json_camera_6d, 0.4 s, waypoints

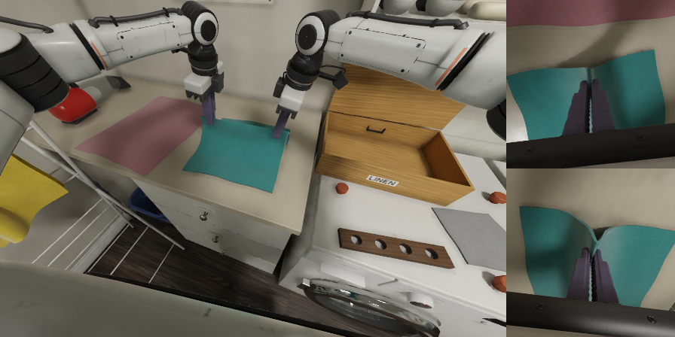R 74 -110 521, -16 51 85, -32 78 -53, 5. L -143 -164 568, -12 53 84, 33 -78 54, 5. Base. Camera 481, 0 -65 -76
{"right": {"position": [0.074, -0.110, 0.521], "rotation": [0.933, 0.359, -0.039, -0.323, 0.782, -0.532], "gripper": 0.005}, "left": {"position": [-0.143, -0.164, 0.568], "rotation": [-0.936, -0.342, 0.079, 0.330, -0.778, 0.535], "gripper": 0.005}, "base": [0.000, 0.000, 0.000]}

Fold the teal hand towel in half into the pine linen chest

{"right": {"position": [0.074, -0.165, 0.451], "rotation": [0.952, 0.297, -0.067, -0.302, 0.893, -0.333], "gripper": 0.000}, "left": {"position": [-0.143, -0.221, 0.500], "rotation": [-0.946, -0.258, 0.195, 0.311, -0.890, 0.332], "gripper": 0.000}, "base": [0.000, 0.000, 0.000]}
